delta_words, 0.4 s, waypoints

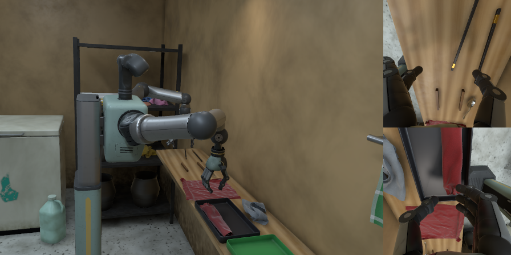R 137 573 1331, 0 100 0, -95 0 -31, 34, tips 0 -27 145, 23 25 147, 0 25 147, -23 25 147. L -21 607 2058, -1 100 -1, 97 1 24, 103, tips 0 63 145, 23 -101 131, 0 -58 147, -23 -102 129. Base. Camera 691, 1 23 97, 100 -6 0

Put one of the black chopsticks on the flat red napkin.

R right 0 open 1t500500500i500500500m500500500r500500500 L right 4 down 9 away 12 cw 1 tipleft 1 close 14t500493499i500498498m500508500r500500500 B500500500
